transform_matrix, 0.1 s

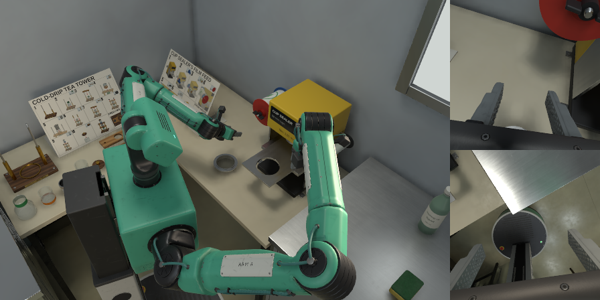R 481 -140 1274, 0 0 -100, 0 -100 0, 110. L 507 479 922, 70 37 -61, 47 -88 2, 56. Base. Camera 12 -756 2152, 24 66 -71, 94 -35 0
right matrix: 1.000 -0.001 -0.003 0.481 -0.001 -1.000 -0.001 -0.140 -0.003 0.001 -1.000 1.274; gripper: 0.110
left matrix: 0.530 0.475 0.703 0.507 0.301 -0.880 0.367 0.479 0.793 0.017 -0.609 0.922; gripper: 0.056
base: 0.000 0.000 0.000

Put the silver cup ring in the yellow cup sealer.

right matrix: 1.000 -0.001 -0.002 0.481 -0.001 -1.000 0.001 -0.140 -0.002 -0.001 -1.000 1.275
left matrix: 0.657 0.533 0.532 0.477 0.441 -0.845 0.303 0.485 0.611 0.035 -0.791 0.899; gripper: 0.052
